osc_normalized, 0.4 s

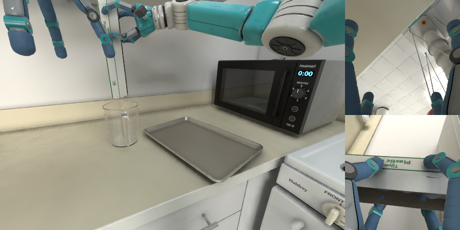R 704 -89 392, 44 88 -14, 66 -22 71, 62, tips 0 -40 123, 42 0 123, 0 35 123, -38 0 122. L 419 21 309, 0 0 -100, 0 -100 0, 126, tips 0 73 123, 73 0 123, 0 -73 123, -73 0 123. Camera 161 -38 294, 86 -39 -34, -41 -91 0

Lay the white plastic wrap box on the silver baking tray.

[-0.142, -0.185, -0.029, -0.197, -0.210, 0.250, 0.26, 0.000, 0.000, 0.000, -0.001, 0.006, 0.000, 0.006, -0.006, 0.000, -0.005, 0.006, 0.005, 0.000, 0.000, 0.000, 0.000, 0.000, 0.000, -1.00, 0.000, 0.000, 0.000, 0.000, 0.000, 0.000, 0.000, 0.000, 0.000, 0.000, 0.000, 0.000]
